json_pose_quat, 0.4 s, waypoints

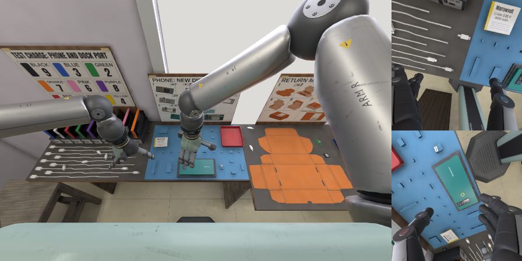R 434 14 128, -1 0 -100, -92 39 1, 90, tips 0 -56 145, 23 52 147, 0 52 147, -23 52 147. L 417 272 101, 0 0 -100, 17 -99 0, 126, tips 0 76 145, 23 -100 132, 0 -74 147, -23 -100 132. Base. Head 0 54. Camera 129 2 720, 59 0 -81, 0 -100 0
{"right": {"position": [0.434, 0.014, 0.128], "rotation": [0.004, 0.554, -0.833, -0.004], "gripper": 0.090, "thumb": [0.000, -0.056, 0.145], "index": [0.023, 0.052, 0.147], "middle": [0.000, 0.052, 0.147], "ring": [-0.023, 0.052, 0.147]}, "left": {"position": [0.417, 0.272, 0.101], "rotation": [0.000, 0.996, 0.084, 0.001], "gripper": 0.126, "thumb": [0.000, 0.076, 0.145], "index": [0.023, -0.100, 0.132], "middle": [0.000, -0.074, 0.147], "ring": [-0.023, -0.100, 0.132]}, "base": [0.000, 0.000, 0.000], "head": [-0.001, 0.941]}

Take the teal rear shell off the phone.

{"right": {"position": [0.420, -0.004, 0.061], "rotation": [0.008, 0.705, -0.709, -0.007], "gripper": 0.089, "thumb": [0.000, -0.055, 0.145], "index": [0.023, 0.053, 0.147], "middle": [0.000, 0.053, 0.147], "ring": [-0.023, 0.053, 0.147]}, "left": {"position": [0.417, 0.273, 0.101], "index": [0.023, -0.102, 0.129], "ring": [-0.023, -0.102, 0.129]}, "head": [0.002, 0.941]}
